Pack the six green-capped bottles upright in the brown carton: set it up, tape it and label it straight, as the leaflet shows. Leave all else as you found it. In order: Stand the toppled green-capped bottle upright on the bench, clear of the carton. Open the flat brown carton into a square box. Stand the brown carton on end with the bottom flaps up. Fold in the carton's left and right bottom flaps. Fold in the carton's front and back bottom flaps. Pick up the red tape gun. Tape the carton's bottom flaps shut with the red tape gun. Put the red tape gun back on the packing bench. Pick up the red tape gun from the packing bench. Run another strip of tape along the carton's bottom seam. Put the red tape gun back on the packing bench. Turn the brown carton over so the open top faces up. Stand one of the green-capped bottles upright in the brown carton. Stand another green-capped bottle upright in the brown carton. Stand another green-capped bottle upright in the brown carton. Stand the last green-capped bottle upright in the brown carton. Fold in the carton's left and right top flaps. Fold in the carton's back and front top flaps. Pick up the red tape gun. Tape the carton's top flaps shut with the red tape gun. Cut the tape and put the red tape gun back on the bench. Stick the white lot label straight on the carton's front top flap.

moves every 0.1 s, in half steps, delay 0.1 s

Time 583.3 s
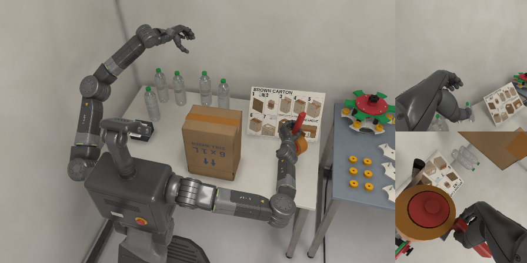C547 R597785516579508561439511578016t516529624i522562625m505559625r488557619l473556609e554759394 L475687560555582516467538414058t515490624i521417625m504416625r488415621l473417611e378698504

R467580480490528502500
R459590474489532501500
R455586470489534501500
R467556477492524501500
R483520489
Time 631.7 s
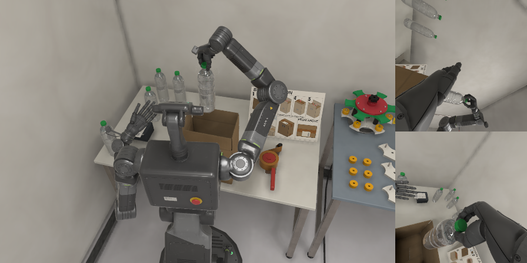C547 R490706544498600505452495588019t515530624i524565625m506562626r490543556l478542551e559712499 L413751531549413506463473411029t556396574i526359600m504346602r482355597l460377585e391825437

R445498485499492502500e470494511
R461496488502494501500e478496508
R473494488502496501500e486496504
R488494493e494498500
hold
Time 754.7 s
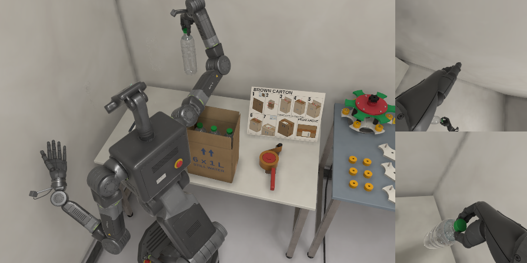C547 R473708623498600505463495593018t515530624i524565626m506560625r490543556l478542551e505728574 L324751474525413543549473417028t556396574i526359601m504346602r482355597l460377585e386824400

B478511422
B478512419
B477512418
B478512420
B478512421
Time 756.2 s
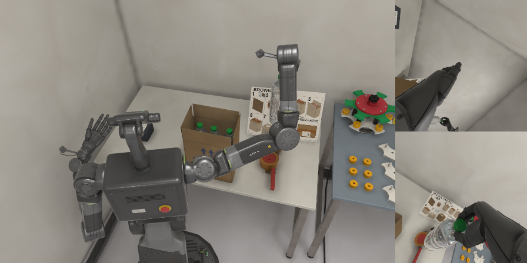C547 R573708517502600505536495593018t515529624i524564626m506560625r490543556l478542551e564728457 L363751509547413515479473406029t556396574i526359600m504346602r482355597l460377585e357824413

hold
hold
B500500500
hold
R490490499500498500500
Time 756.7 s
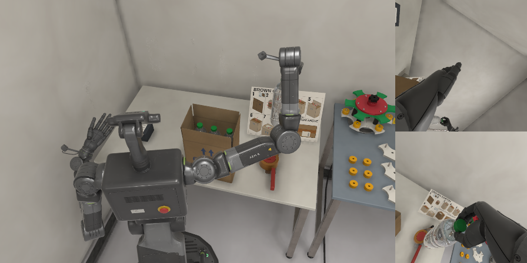C547 R574708514502600504537495593018t515529624i524564626m506560625r490543556l478542551e564728452 L364751510547413514478473406029t556396574i526359600m504346602r482355597l460377585e356824414

R479488503500494500500
R467488509500490500500
R454486514500484500500 Li500501500
R440486518500480500500
R426484519502476501500
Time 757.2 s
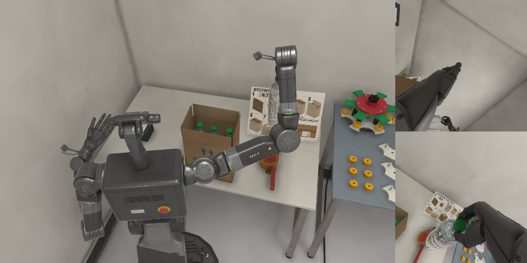C547 R567707516502600504528495596018t514529624i524564626m506560625r490543556l478542551e564727453 L364751510547413514478473406028t556396574i526361602m504346602r482355597l460377585e356824414

R411484519502470501500 Li501495494
R398484521500466500500e490486518
R391484521500464500500e489480517
R388486518500464503500 Li500496495
R388490515499464502500
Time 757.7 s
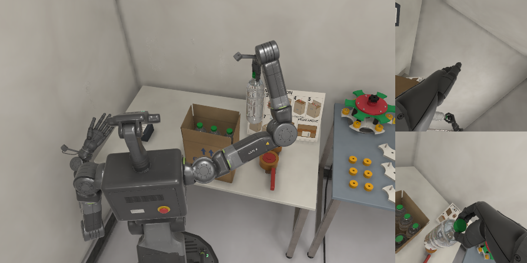C547 R542705521501600505500495600018t514529624i524564626m506560625r490543556l478542551e562724458 L364751510547413514478473406028t556396574i527360601m504346602r482355597l460377585e356824414

R386492514500466500500
R386494511502466501500
R386496508500466503500
R394500505499468502500
R405500504500472500500e482484524
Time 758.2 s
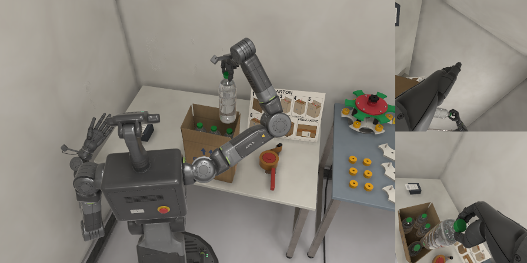C547 R513706524499600505469495595018t514529624i524564626m506560625r490543556l478542551e557720466 L364751510547413514478473406028t556396574i526359601m504346602r482355597l460377585e356824414

R418500504502476501500
R431498502500480503500t504520494i497484494
R446496499499484502500
R462496499500490500500
R474494499500494500500
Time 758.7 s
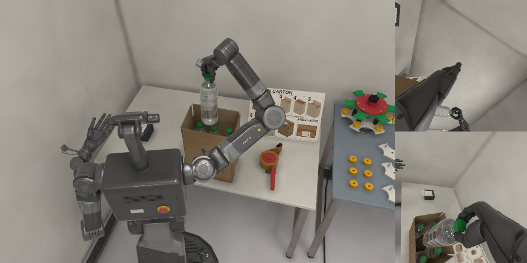C547 R495708524498600504451495587018t515529624i524564626m506559625r490543556l478542551e553717472 L364751510547413514478473406028t556396574i526359601m504346602r482355597l460377585e356824414

hold
hold
R498492499
hold
hold
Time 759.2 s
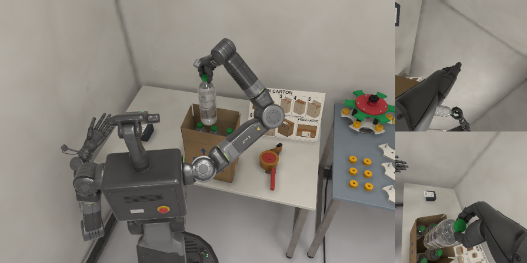C547 R493708524497600504450495586018t515529624i524564626m506559625r490543556l478542551e552717474 L364751510547413514478473406028t556396574i526359600m504346602r482355597l460377585e357824414

hold
R498492499
hold
hold
hold
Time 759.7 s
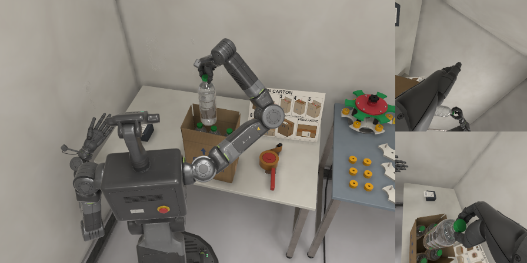C547 R493708524497600504450495586018t515529624i524564626m506559625r490543556l478542551e552717473 L364751510547413514478473406029t556396574i526359600m504346602r482355597l460377585e356824414

hold
hold
hold
hold
hold
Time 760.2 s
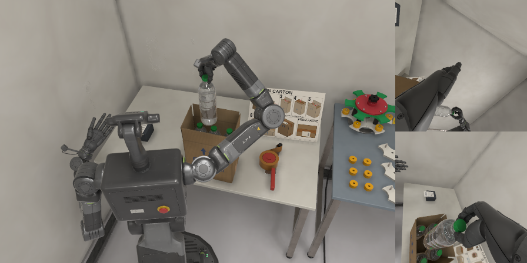C547 R493708524497600504450495586018t515529624i524564626m506559625r490543556l478542551e552717473 L364751510547413514478473406029t556396574i526359600m504346602r482355597l460377585e356824414

hold
R496512499500498500500
R496536499500496500500 Li500501500
R497564497500494500500
R498580496500492500500 Li501497496
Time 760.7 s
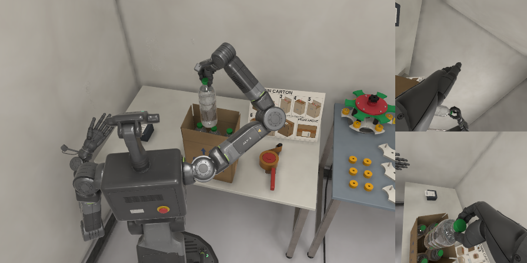C547 R492714524497600504448495585018t515529624i524564626m506559625r490543556l478542551e553720473 L364751510547413514478473406028t556396574i526361602m504346602r482355597l460377585e356824414

R496590492500492500500m501497498e534550463 Li501495494
R493590489500490500500e532546459
R492590488500490500500e529546459
R493588489499490502500e524540460
R495588493499490502500
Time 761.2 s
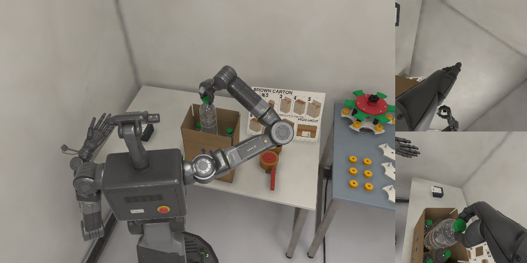C547 R492740522497600504441495581018t515529624i524564626m507560625r490543556l478542551e561732464 L364751510548413514478473406028t556396574i527360601m504346602r482355597l460377585e356824414

R495588496499490502500
R497590497500490500500
R498590499500490500500
R497588500500492503500
R497590500500492503500
